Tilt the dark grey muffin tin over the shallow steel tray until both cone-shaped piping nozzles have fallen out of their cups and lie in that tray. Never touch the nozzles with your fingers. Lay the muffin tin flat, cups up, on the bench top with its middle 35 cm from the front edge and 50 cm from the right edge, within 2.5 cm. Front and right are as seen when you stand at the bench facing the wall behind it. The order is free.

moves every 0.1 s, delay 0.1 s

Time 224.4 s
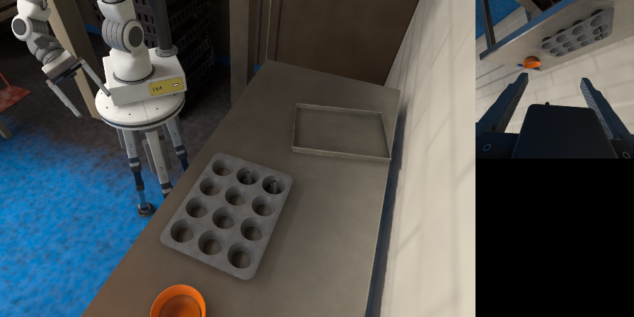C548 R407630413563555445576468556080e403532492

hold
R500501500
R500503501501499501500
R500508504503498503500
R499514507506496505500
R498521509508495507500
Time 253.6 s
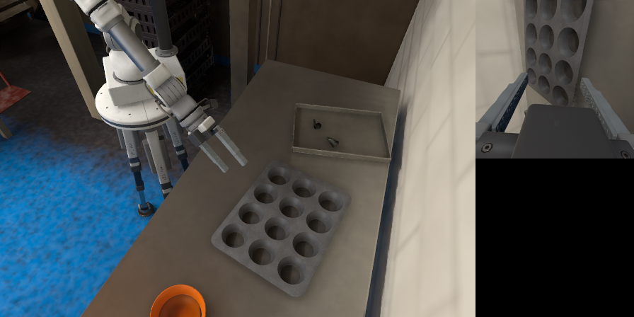C548 R500660385563567461444574537080e409554438

done
